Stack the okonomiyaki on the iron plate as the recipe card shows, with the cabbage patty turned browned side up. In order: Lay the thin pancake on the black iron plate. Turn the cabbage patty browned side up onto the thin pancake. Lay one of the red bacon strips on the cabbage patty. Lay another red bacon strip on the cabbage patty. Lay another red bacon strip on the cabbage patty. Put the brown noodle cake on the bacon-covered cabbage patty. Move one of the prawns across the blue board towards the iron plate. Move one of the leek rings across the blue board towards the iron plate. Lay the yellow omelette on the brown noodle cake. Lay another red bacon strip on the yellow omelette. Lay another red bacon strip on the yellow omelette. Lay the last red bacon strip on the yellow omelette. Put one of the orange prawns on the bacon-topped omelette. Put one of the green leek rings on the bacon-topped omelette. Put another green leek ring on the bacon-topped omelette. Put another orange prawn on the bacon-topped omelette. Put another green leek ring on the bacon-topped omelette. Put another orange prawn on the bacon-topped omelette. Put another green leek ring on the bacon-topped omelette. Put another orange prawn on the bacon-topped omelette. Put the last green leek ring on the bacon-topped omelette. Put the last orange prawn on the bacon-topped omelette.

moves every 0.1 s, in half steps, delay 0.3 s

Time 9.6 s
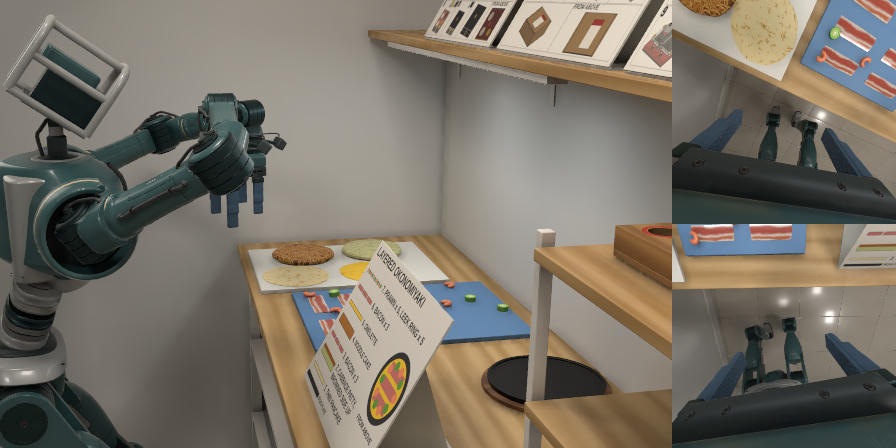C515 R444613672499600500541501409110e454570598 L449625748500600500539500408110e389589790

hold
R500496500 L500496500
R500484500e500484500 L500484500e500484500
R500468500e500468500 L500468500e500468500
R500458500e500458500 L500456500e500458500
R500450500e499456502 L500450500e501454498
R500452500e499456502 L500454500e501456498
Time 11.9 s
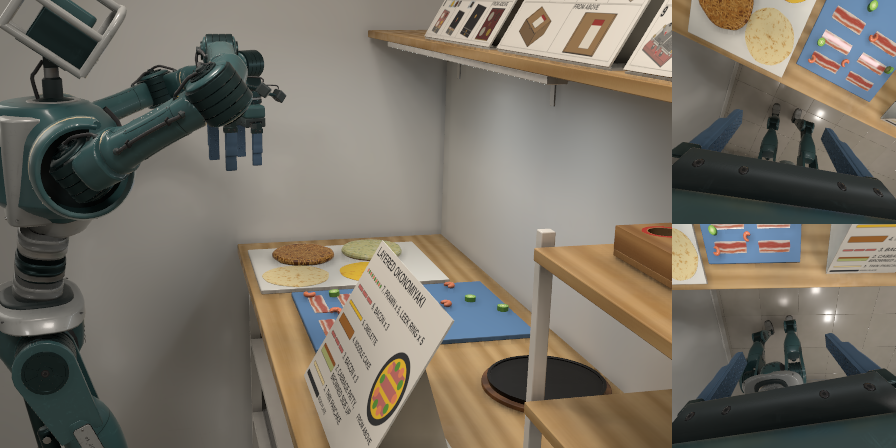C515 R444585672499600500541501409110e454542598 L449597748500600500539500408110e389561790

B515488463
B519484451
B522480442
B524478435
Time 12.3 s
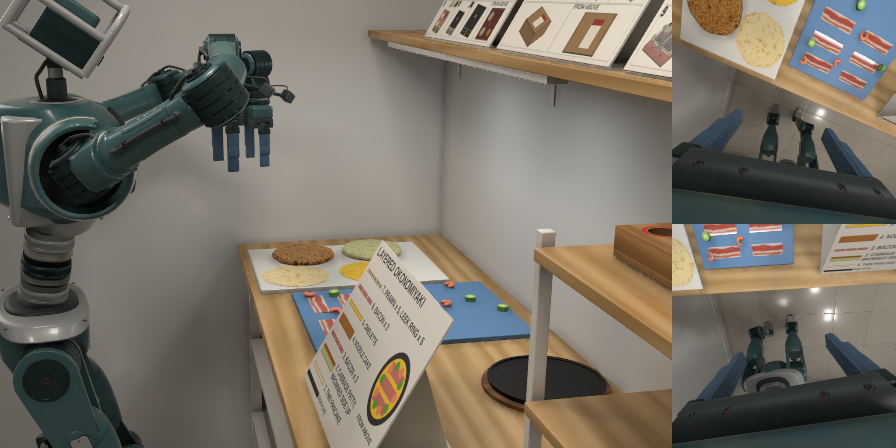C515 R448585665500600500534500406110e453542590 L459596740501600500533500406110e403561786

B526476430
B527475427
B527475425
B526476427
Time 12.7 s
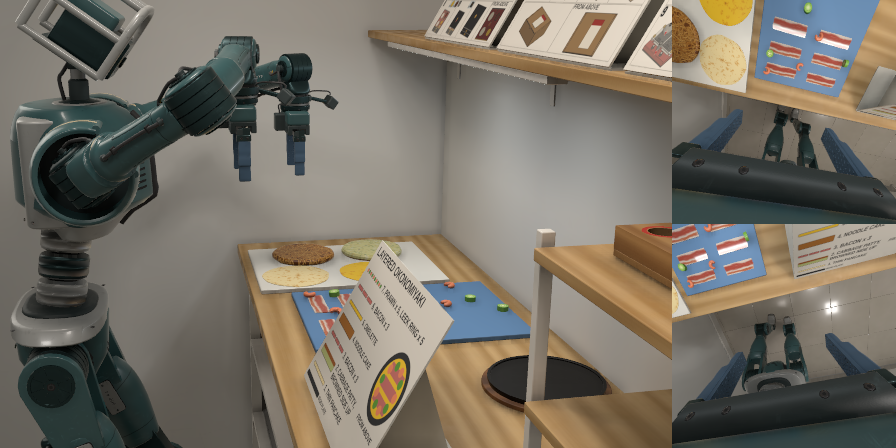C515 R459585642499600501515501401110e448542567 L483597713500600500514500401110e437561769

B525477431
B524478436
B521481444
B517485453
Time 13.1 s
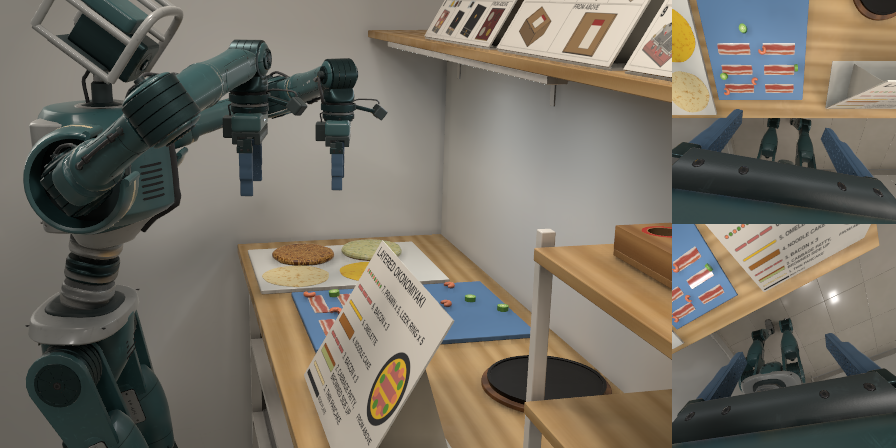C515 R464585613500600501492501400110e438542543 L504597677500600500491500400110e472561743

B513489464
B509492476
B505496489
hold
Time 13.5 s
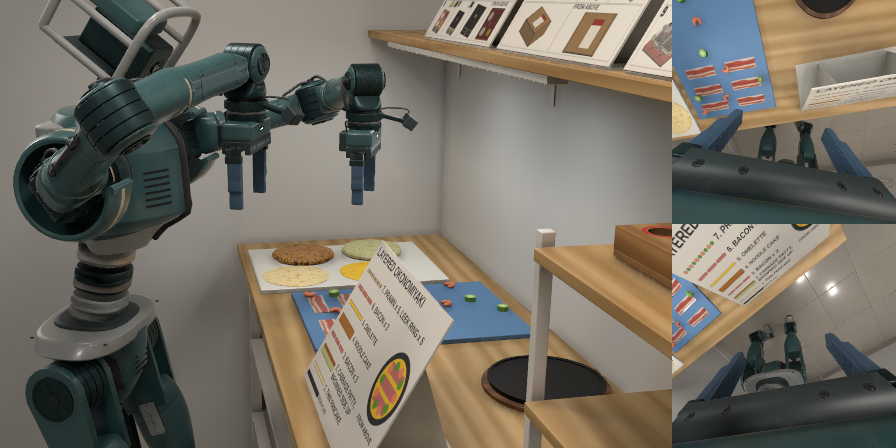C515 R464585594500600501478501403110e428542529 L514597651500600500476500403110e491561721

hold
hold
hold
hold
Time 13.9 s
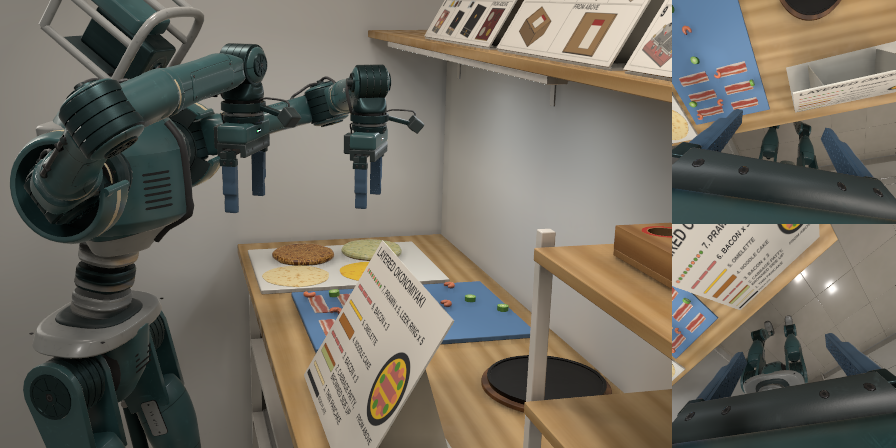C515 R464585592500600501476501403110e426542527 L515597648500600500475500403110e494561718

hold
hold
E504500
E521502
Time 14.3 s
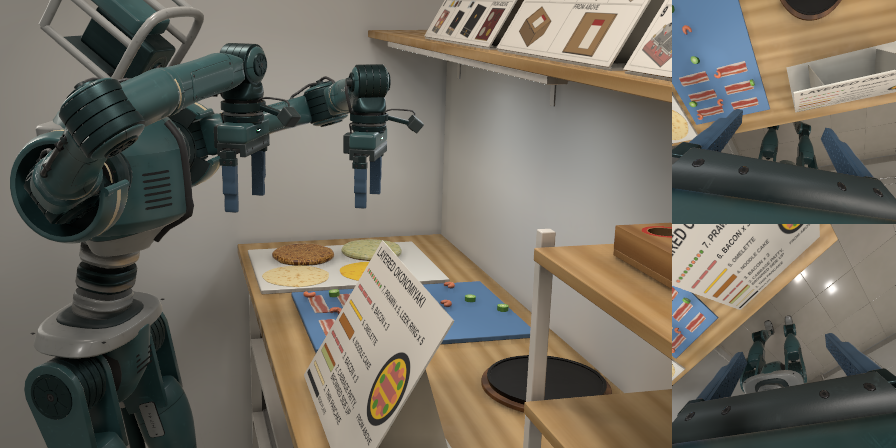C515 R464585592500600501476501403110e426542527 L515597648500600500475500403110e494561718

E550506
E584510
E613514
E632516
E638517
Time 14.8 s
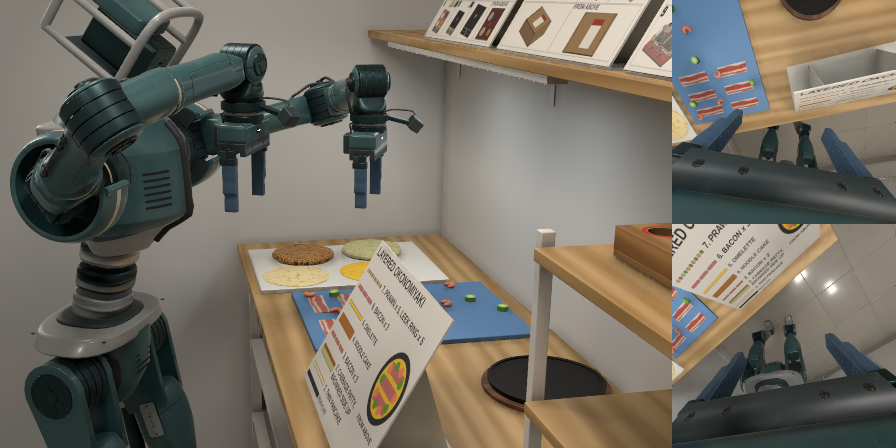C515 R464585592500600501476501403110e426542527 L515597648500600500475500403110e494561718

E630515
E610513
E578509
hold
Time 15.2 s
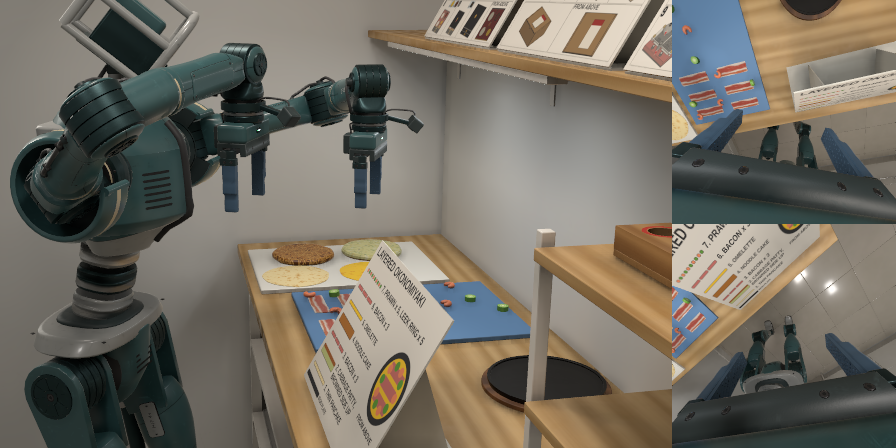C515 R464585592500600501476501403110e426542527 L515597648500600500475500403110e494561718

hold
hold
hold
hold
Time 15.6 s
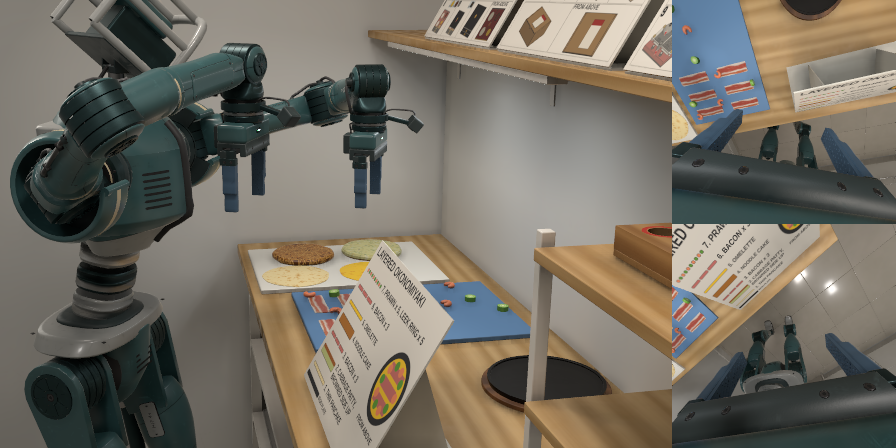C515 R464585592500600501476501403110e426542527 L515596648500600500475500403110e494561718

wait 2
L494512523500496500497
L485528550500490500490
L480542574500486500500
L474548590500484500494
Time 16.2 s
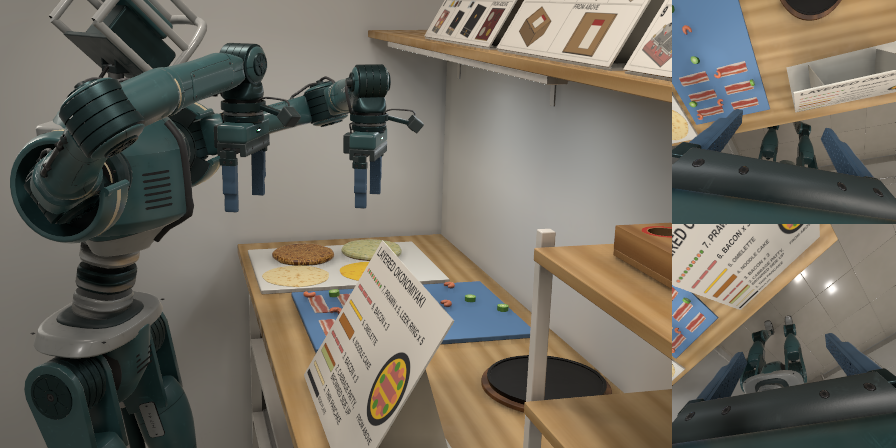C515 R464585592500600501476501403110e426542527 L514597648501600500475500403110e493561720

L472554599500482500500
L471556604500480500493
L470556602502480501500
L470556602502480501494
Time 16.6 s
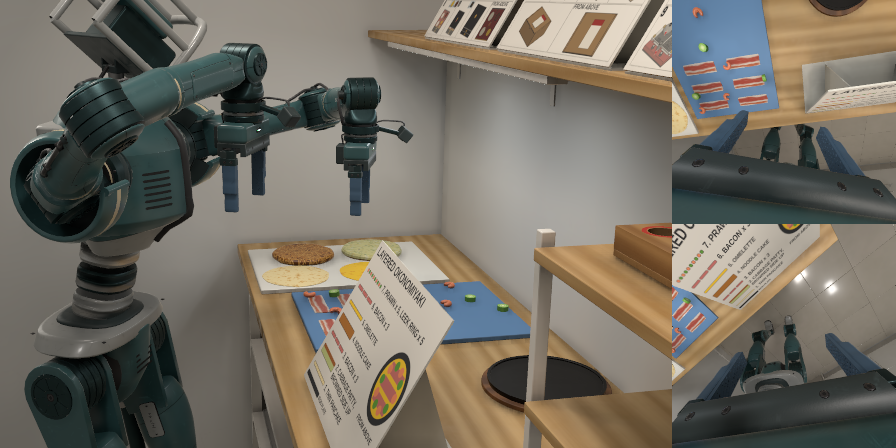C515 R464585592500600501476501403110e426542527 L510606666501600500486500401094e486568739

L470556602502482501500
L470556602500482500493
L471556604500480500500
L471556604502480501494
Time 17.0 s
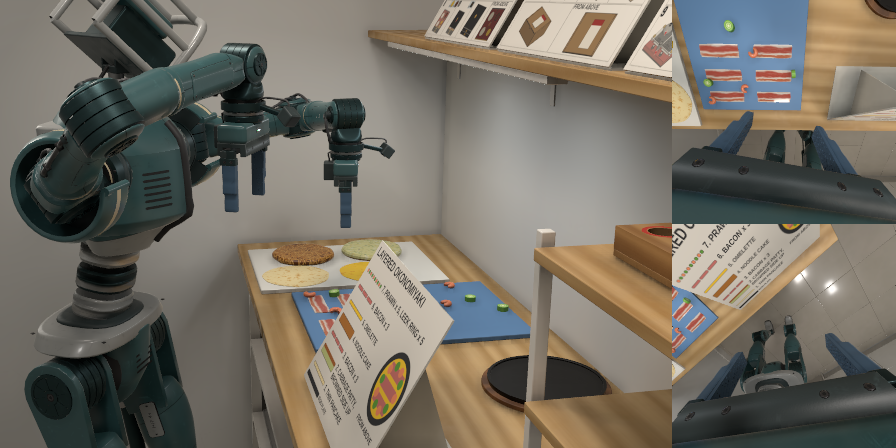C515 R464585592500600501476501403110e426542527 L503619689501600500501500400081e469575758

L471556604502482501500
L470556602500482500493
L470556602500480500500
Re500500500 L470556602502480501494e411500517
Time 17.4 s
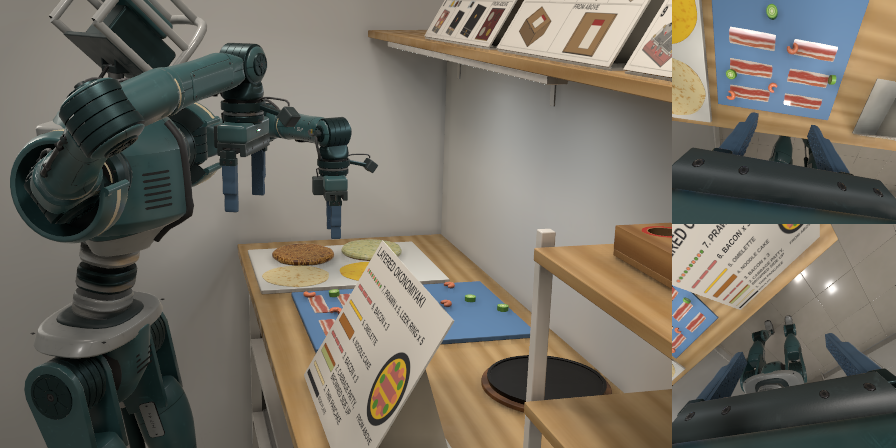C515 R464585592500600501476501403110e426542527 L496632711500600500516500401068e446578771

L471556604502480501500e421502510
L473556602500480500493e428496505
L470556602500482500500e436492502
L470556602501482498495e453494497
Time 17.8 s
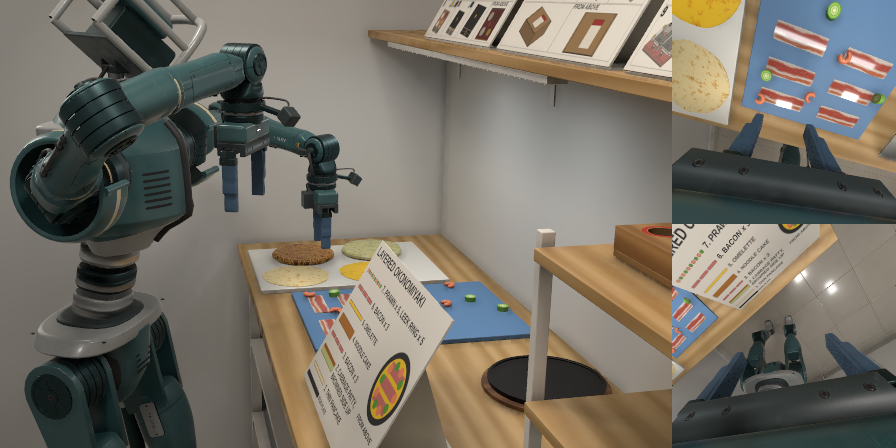C515 R464585592500600501476501403110e426542527 L490645734500600500530500405055e426578775

L472554596503482500500e462498499
L474548588502482501497
L481536570500486500500
L485526550500492500500
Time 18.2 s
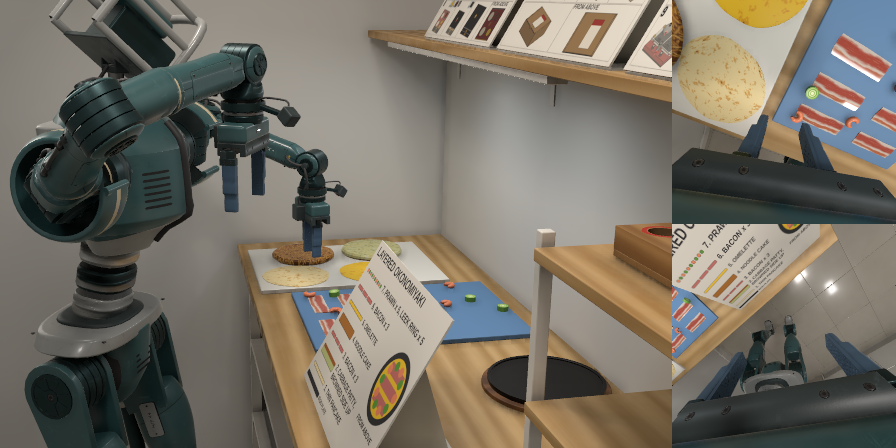C515 R464585592500600501476501403110e426542527 L483657757500600500544500410043e414577775

L492514525501496498500
hold
hold
hold
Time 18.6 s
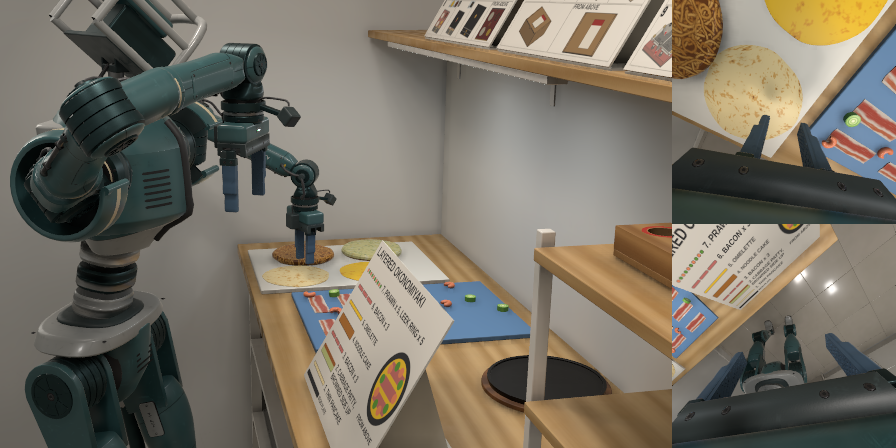C515 R464585592500600501476501403110e426542527 L479665770500600500552500414040e412576775

L504522498
L505544497
L505548497
L504542498
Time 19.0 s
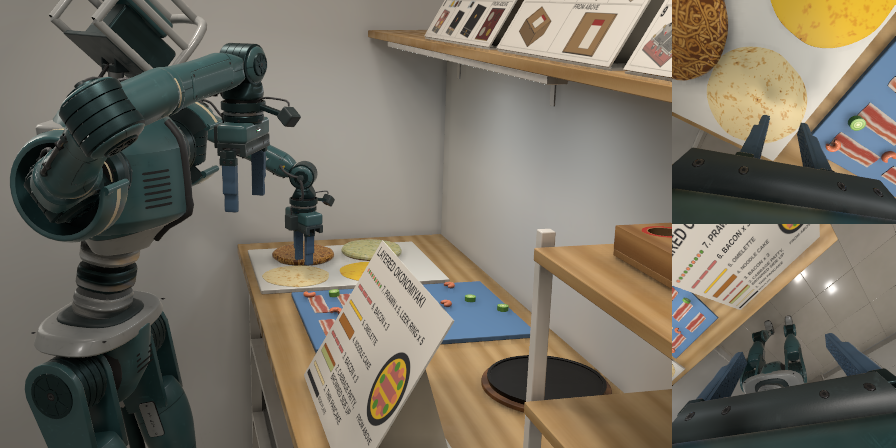C515 R464585592500600501476501403110e426542527 L479666770501600500552500415040e413576775

L503524500
hold
hold
L500500500
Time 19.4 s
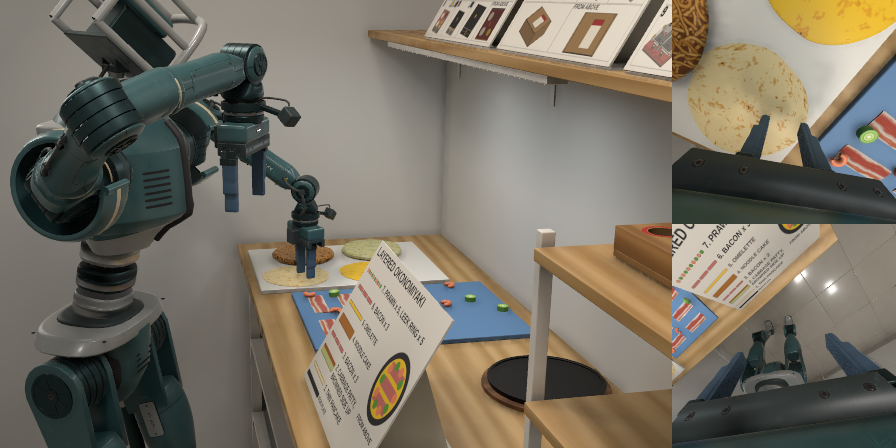C515 R464585592500600501476501403110e426542527 L481675770500600500552500415040e419577775

L500504500
L500508500
L500508500
L500508500
L500510500
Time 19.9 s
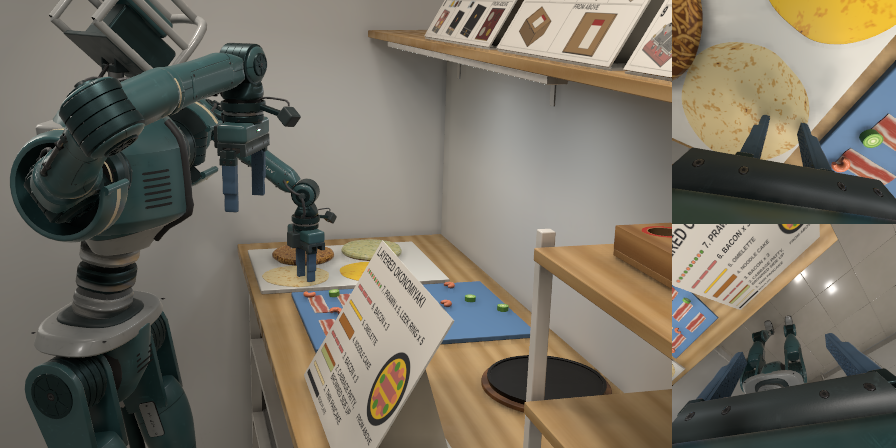C515 R464585592500600501476501403110e426542527 L481676770501600500552500415040e420577775

L500510500e503508503
L500500500
hold
hold
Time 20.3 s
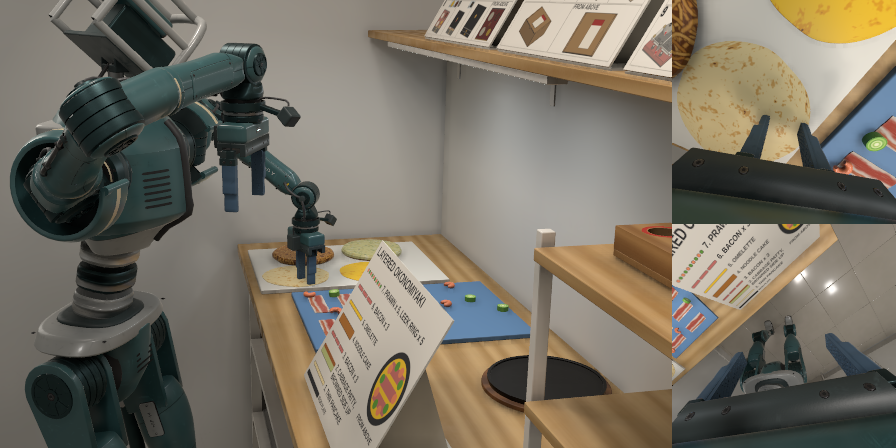C515 R464585591500600501476501403110e426542527 L481678770501600500552500415040e421578775

hold
hold
hold
L499504502500500503500
L497506500500500503490
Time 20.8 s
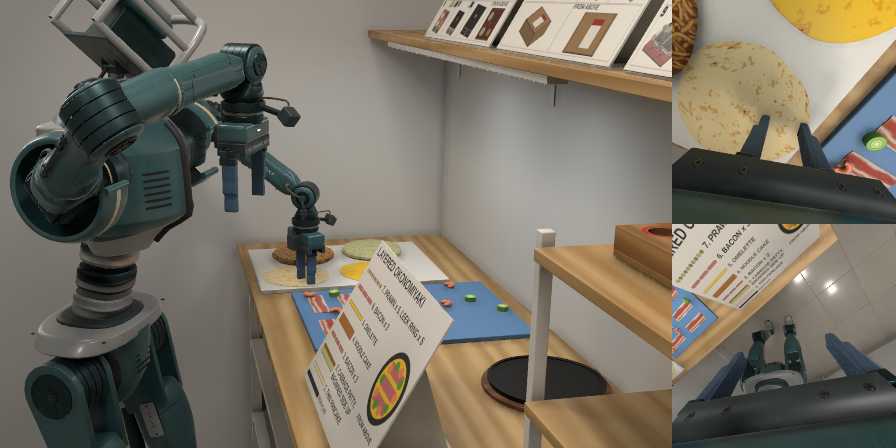C515 R464585592500600501476501403110e426542527 L481678770501600500552500415040e420578775

L497508500502498501490
L497508500500498500490
L496508505500500503490
L496508505500500503490
L497508503502500501490
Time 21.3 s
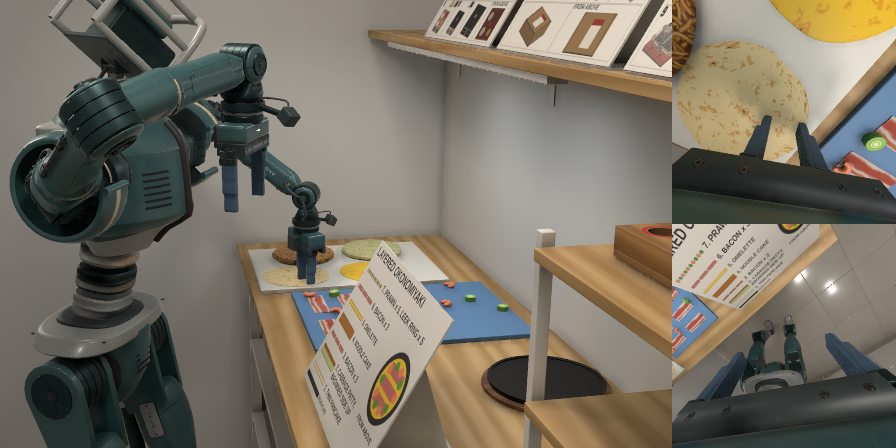C515 R464585591500600501476501403110e426542527 L481678769500600500553500415030e421578775

L497508503502500501490
L496508502502500501494
L496508502499500502495
hold
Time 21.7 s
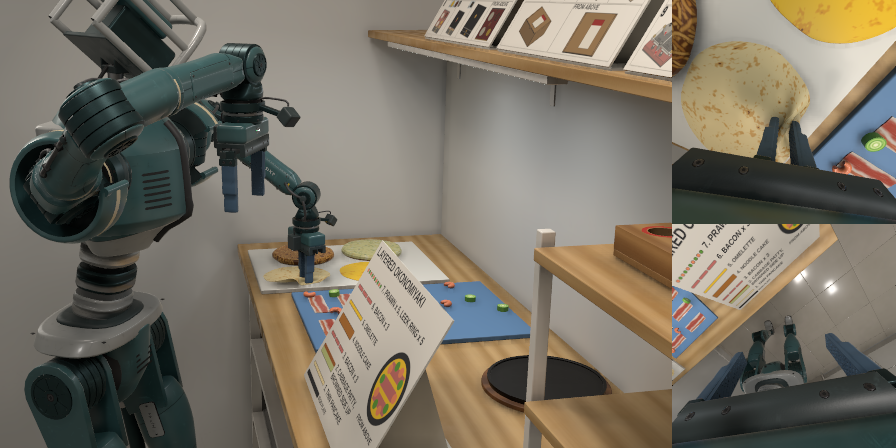C515 R464585591500600501476501403110e426542527 L481678770500600500552500415011e421578775

L496508502502500501500
hold
hold
hold
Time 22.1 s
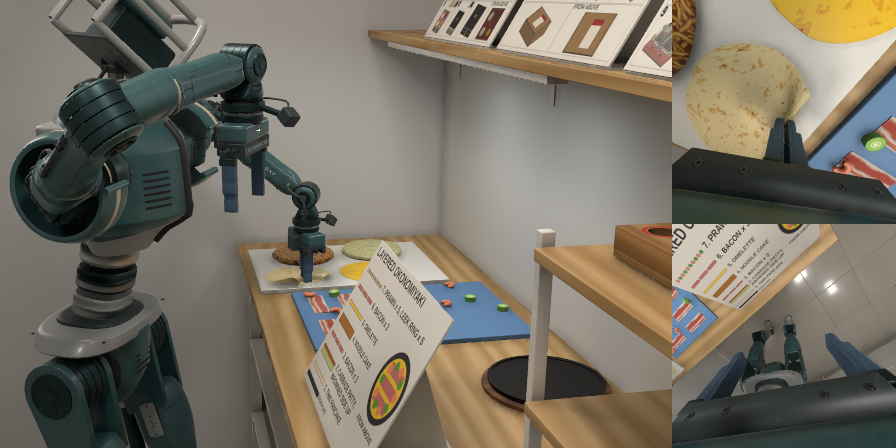C515 R464585591500600501476501403110e426542527 L481678770500600500552500415004e421578775

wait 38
L495482506
L491458511
L491438514
L491430514
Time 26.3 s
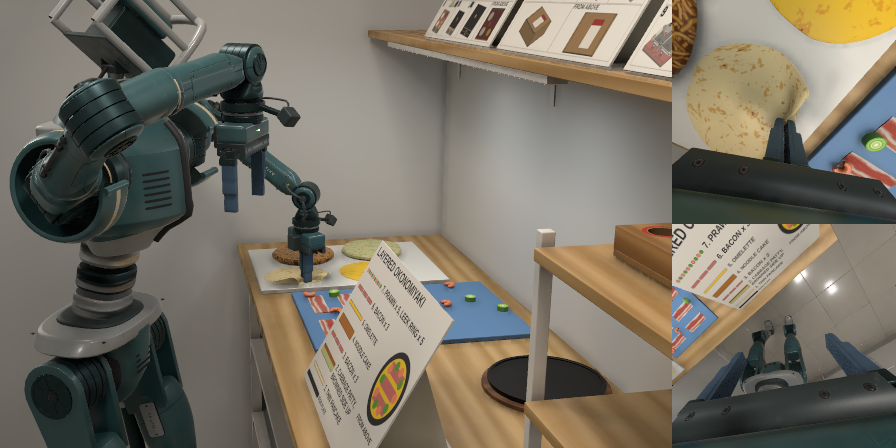C515 R464585592500600501476501403110e426542527 L480676770500600500552500415003e419578775

L493428515
L496430515
L499430520499496502500
L507432526499494502500e488500498
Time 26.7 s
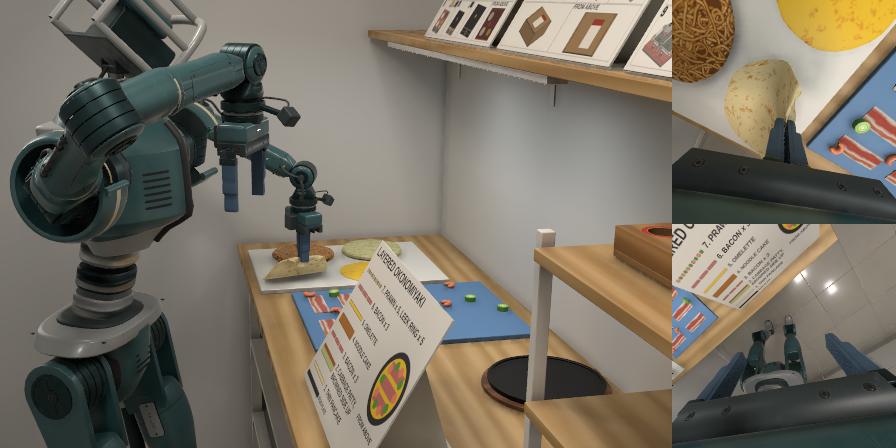C515 R464585592500600501476501403110e426542527 L478661773500600500552501415003e410575774

L521442538500488500500e504504501
L536454548500484500500e527506505
L545466553500482500500
L549474554500480500500
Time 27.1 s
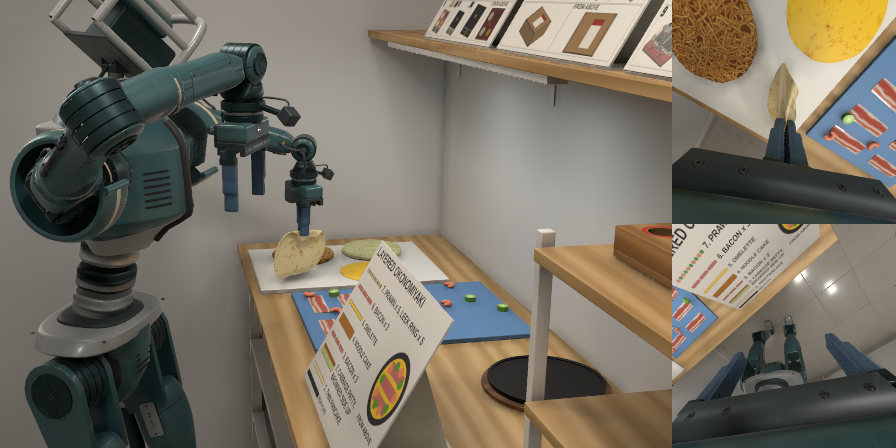C515 R464585592500600501476501403110e426542527 L480646780500600500557500418003e408574774

L543482546502482501500
L533488535503486500500
L517494520501492498500
hold
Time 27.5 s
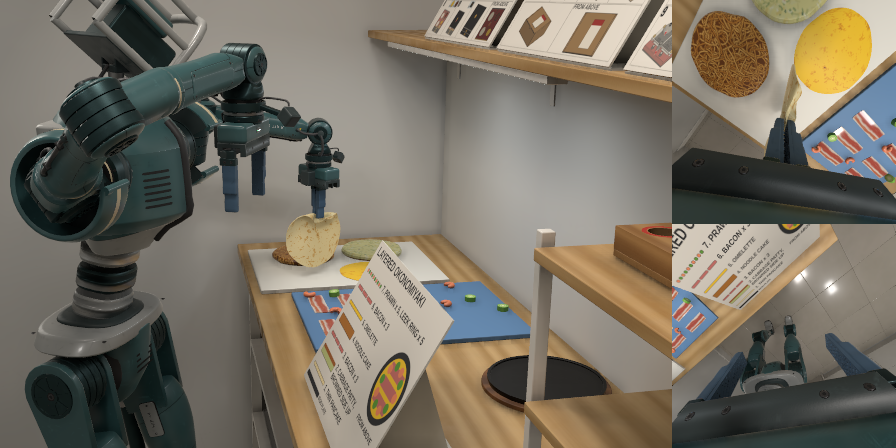C515 R464585592500600501476501403110e426542527 L490640791499600499568500426003e418575775

hold
L500500500
hold
hold
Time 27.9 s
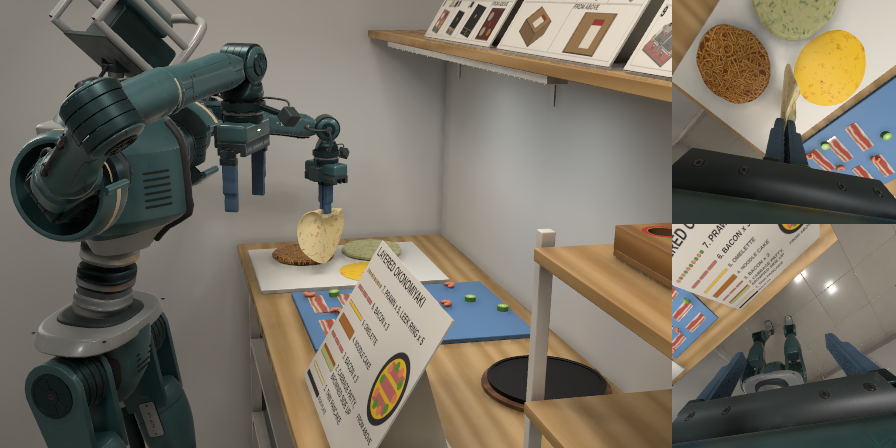C515 R464585592500600501476501403110e426542527 L492639793500600500570500429003e420575775

hold
hold
hold
hold
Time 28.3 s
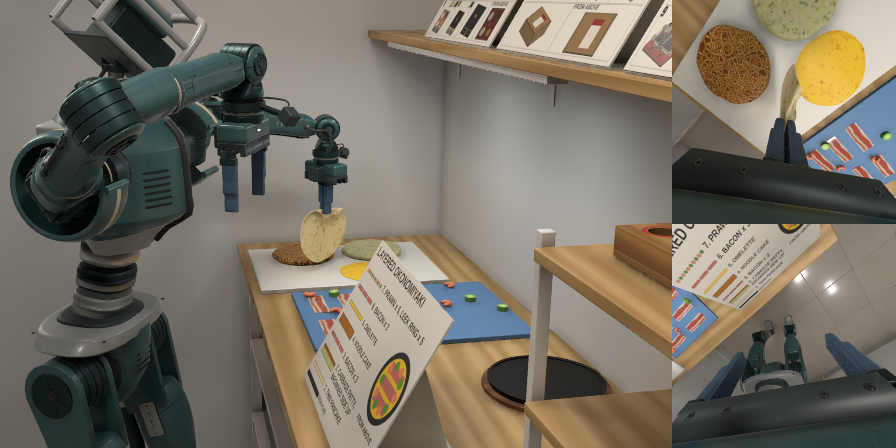C515 R464585592500600501476501403110e426542527 L492639793500600500570500429003e420575775

hold
hold
hold
hold
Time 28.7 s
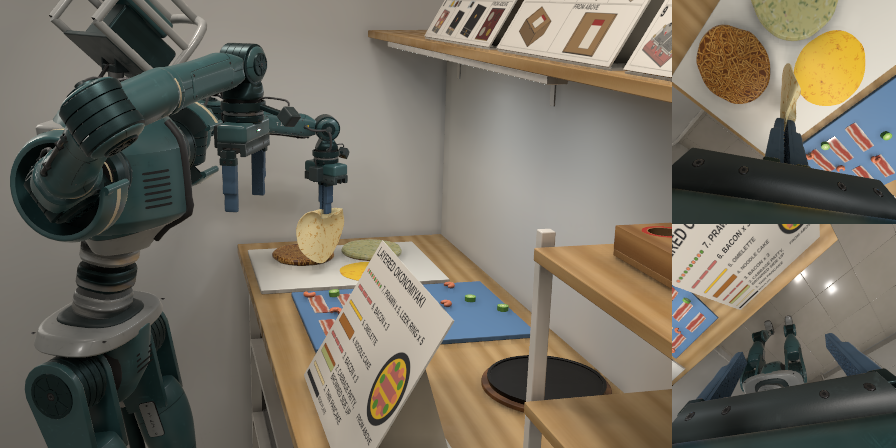C515 R464585592500600501476501403110e426542527 L492639793500600500570500429003e420575775

hold
hold
hold
hold
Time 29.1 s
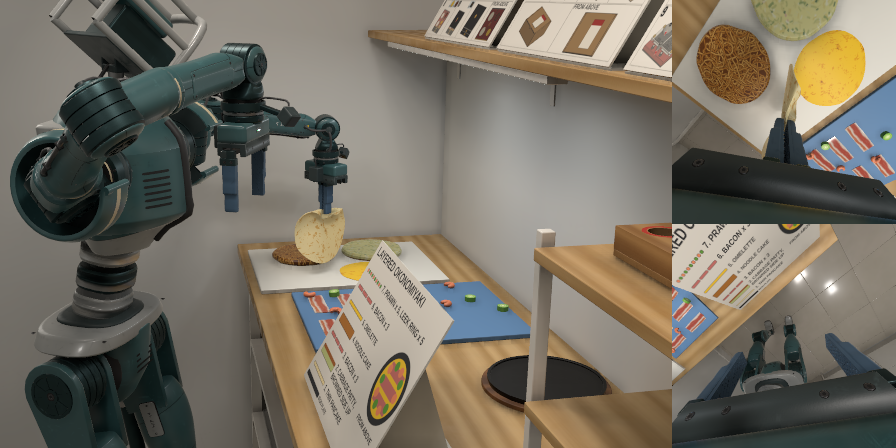C515 R464585592500600501476501403110e426542527 L492639793500600500570500429003e420575775

hold
hold
hold
hold
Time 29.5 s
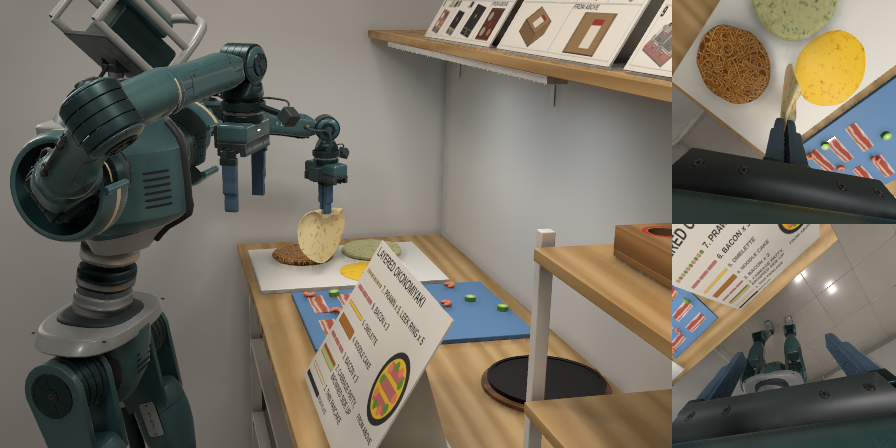C515 R464585592500600501476501403110e426542527 L492639793500600500570500429003e420575775

hold
hold
hold
hold
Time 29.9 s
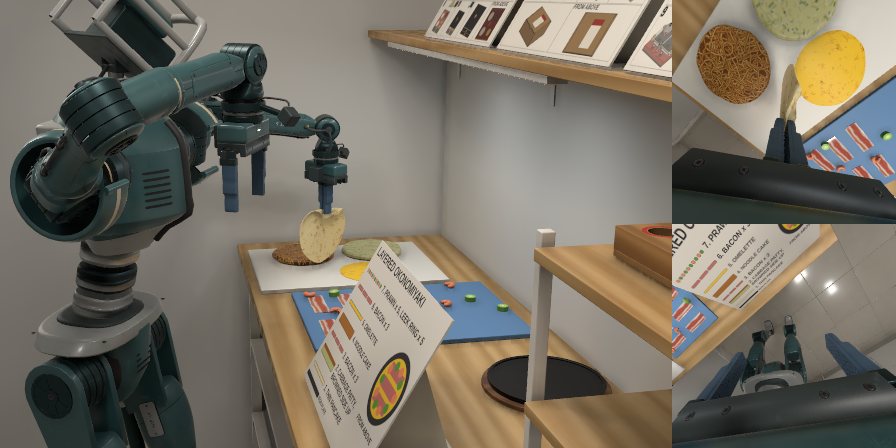C515 R464585592500600501476501403110e426542527 L492639793500600500570500429003e420575775

hold
hold
hold
hold
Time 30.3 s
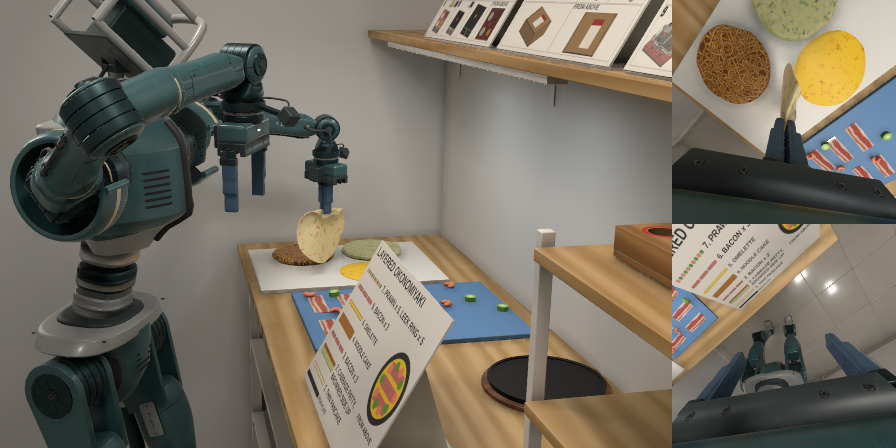C515 R464585592500600501476501403110e426542527 L492639793500600500570500429003e420575775

hold
hold
hold
hold
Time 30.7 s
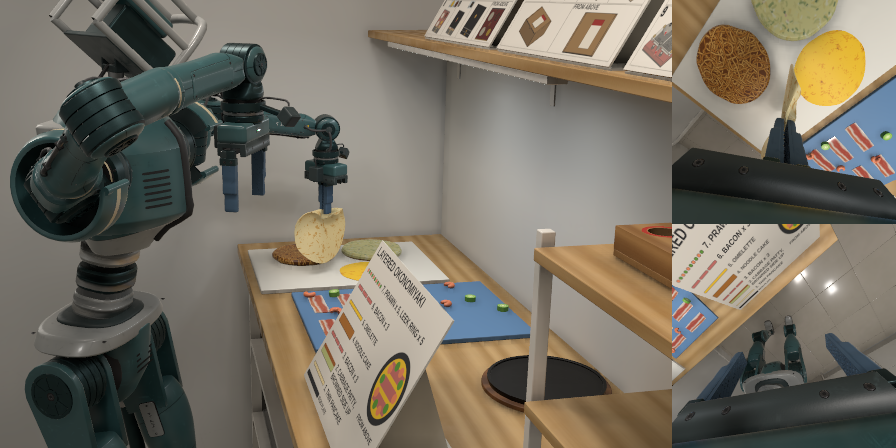C515 R464585592500600501476501403110e426542527 L492639793500600500570500429003e420575775

hold
hold
hold
hold
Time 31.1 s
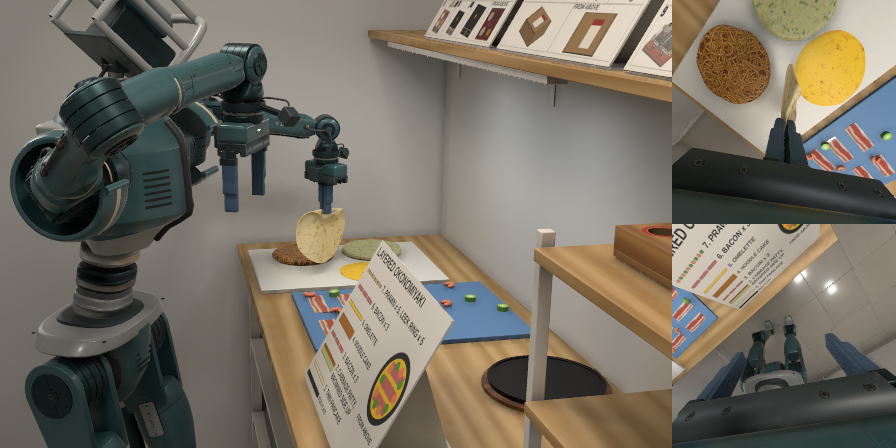C515 R464585592500600501476501403110e426542527 L492639793500600500570500429003e420575775

hold
hold
hold
hold
hold
